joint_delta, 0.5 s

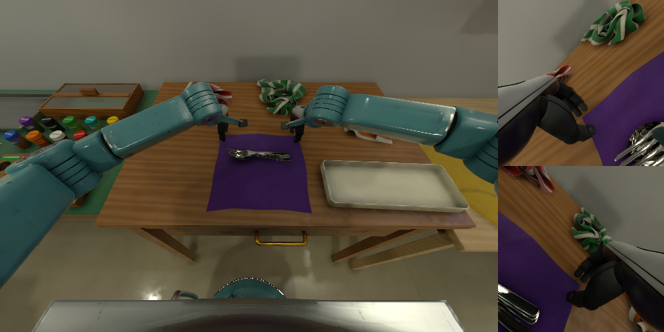R joints 87 37 -91 99 -139 67 -108, 598 -151 855, 3 0 -100, 100 1 3, 28, tips 15 25 124, 21 68 125, 4 68 125. L joints 72 23 -70 93 30 -81 64, 601 84 857, 3 0 -100, -100 -1 -3, 27, tips 15 -26 124, 21 -68 125, 4 -68 125. Torso joints 247. Base. Head 0 55. Camera 165 0 1291, 57 0 -82, 0 -100 0

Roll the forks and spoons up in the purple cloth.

R494497498487495490498499t500500500i500499500m500500500 L495498498485494515496501t500501500i500499500m500500500
